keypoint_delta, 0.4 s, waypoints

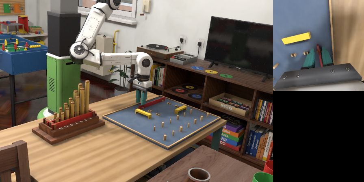R 74 600 1526, 0 100 0, -75 0 66, 26. Base. Camera 658, 3 33 94, 100 -8 0

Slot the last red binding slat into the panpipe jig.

R501517500482500517520500484
